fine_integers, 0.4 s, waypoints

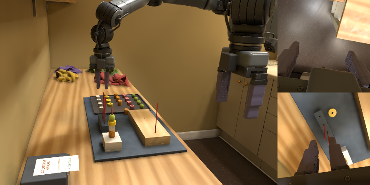R 619 -156 195, -1 0 -100, -97 26 0, 23. L 390 372 293, 0 0 -100, 0 -100 0, 94. Base. Camera 746 806 471, -27 -92 -30, -96 27 4
61931,-15597,19501,19055,-24914,-32,2347,39039,37205,29319,-31412,-1,-5,9400,0,0,0

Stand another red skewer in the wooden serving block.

61881,-15637,11453,19059,-24939,34,2347,39046,37218,29297,-31417,-1,-1,9400,7,-22,-1
